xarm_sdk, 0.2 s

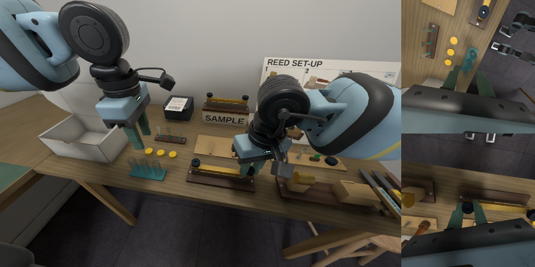R 465 -85 62, 0 0 -100, -35 94 0, 24. L 459 196 149, -1 -1 -100, -99 -12 1, 40. Base. Camera 243 13 380, 74 12 -67, 16 -99 0
right.set_servo_cartesian([465.0, -84.5, 62.3, 179.8, 0.0, -159.7])
right.set_gripper_position(183)
left.set_servo_cartesian([459.3, 195.7, 148.9, 179.6, -0.6, -83.1])
left.set_gripper_position(311)
base.move(0.0, 0.0, 0.0)

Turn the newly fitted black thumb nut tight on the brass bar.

right.set_servo_cartesian([464.9, -83.7, 62.3, 179.8, 0.1, -184.5])
right.set_gripper_position(0)
left.set_servo_cartesian([459.3, 195.9, 148.7, 179.6, -0.6, -83.1])
base.move(-0.1, 0.0, 0.0)
